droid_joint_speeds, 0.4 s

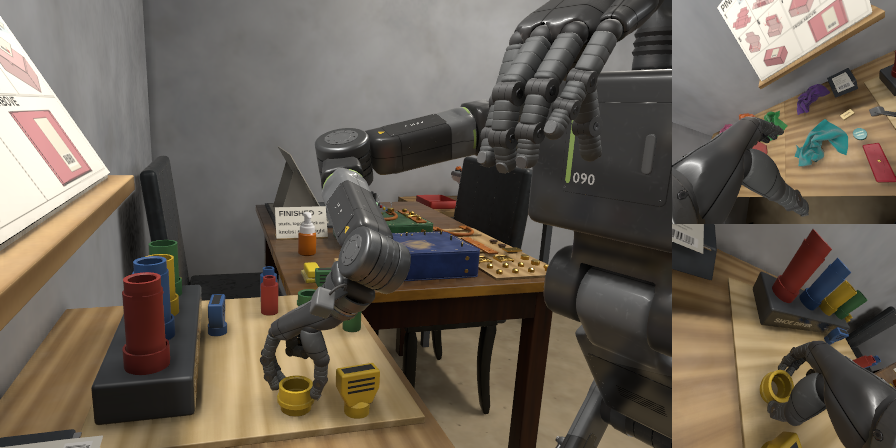R joints 78 25 -102 90 49 -97 131, 504 -171 51, 0 0 -100, 50 -87 0, 46, tips 15 15 125, 23 76 126, 6 76 125, -10 40 66, -21 39 59. L joints 99 41 -64 110 71 -102 61, 467 161 406, 0 0 -100, -100 0 0, 96, tips 15 12 123, 21 -106 124, 4 -106 125, -13 -107 122, -28 -104 102. Torso joints 334. Base. Camera 821 406 434, -54 -81 -22, -84 55 2

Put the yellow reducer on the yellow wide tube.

[0.03, 0.02, 0.02, 0.04, 0.02, -0.03, -0.01, 0.72, 0.002, 0.053, -0.012, -0.002, -0.024, -0.004, 0.000, -0.023, -0.007, 0.000, 0.000, -0.008, 0.001, 0.001, -0.005, 0.00, 0.00, 0.00, 0.00, 0.00, 0.00, 0.00, 0.00, 0.000, 0.000, 0.000, 0.000, 0.000, 0.000, 0.000, 0.000, 0.000, 0.000, 0.000, 0.000, 0.000, 0.000, 0.000, 0.000, 0.000, 0.000, 0.000]
